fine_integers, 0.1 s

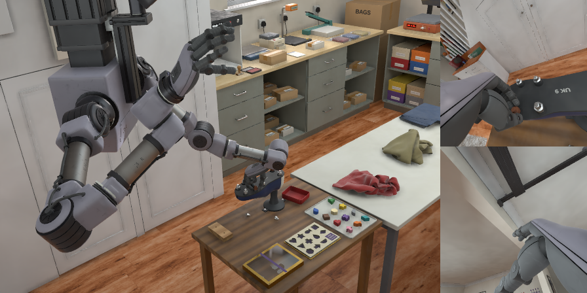R 451 -341 972, 96 26 11, 2 -44 90, 96, tips 15 -12 123, 26 105 124, 5 106 125, -16 106 122, -40 102 103. L 455 345 191, -1 0 -100, 97 -24 -1, 16, tips 15 -30 125, 22 -60 125, 5 -63 127, -12 -43 55, -28 -40 51. Base. Camera 556 -1279 1232, -13 88 -46, 99 11 -7
45145,-34091,97150,13547,11268,17914,9600,1501,-1206,12306,2592,10546,12443,500,10635,12531,-1610,10621,12173,-3973,10203,10318,45475,34476,19051,-24726,-19261,40,1617,1472,-3019,12495,2161,-6012,12512,500,-6260,12657,-1177,-4269,5531,-2769,-3991,5100,0,0,0

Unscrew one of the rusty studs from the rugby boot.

45142,-34109,97163,13546,11270,17912,9600,1499,-1201,12307,2592,10539,12445,500,10631,12533,-1610,10615,12175,-3972,10200,10320,45532,34398,19009,-27937,-14249,1,2724,1471,-2560,12444,2251,-6654,12518,500,-6743,12609,-1175,-4158,6103,-2717,-3781,5665,7,-6,-1
